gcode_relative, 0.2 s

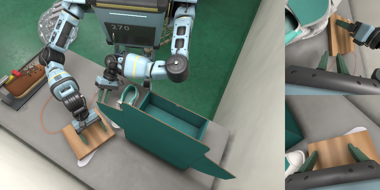R 628 -100 867, 42 41 -81, 69 -72 -1, 92. L 452 -98 900, 67 -24 -70, 34 -75 57, 24. Base. Camera 878 130 1747, -50 -3 -87, -11 99 3

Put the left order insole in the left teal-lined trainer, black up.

G4 P0
